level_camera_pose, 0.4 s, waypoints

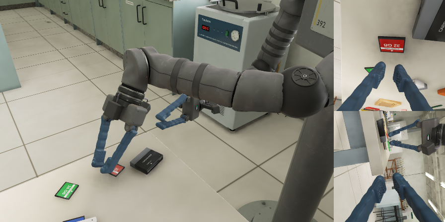R -19 481 695, -71 -1 -71, 1 -100 1, 14. L -153 451 472, -38 81 -45, 77 1 -64, 16. Camera 492, 0 54 84, 100 1 0
R495620424429499429501400501014 L462613368462581455577501436016

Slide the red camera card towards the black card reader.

R498623413418500443500400500014 L462613367471581449587500450016
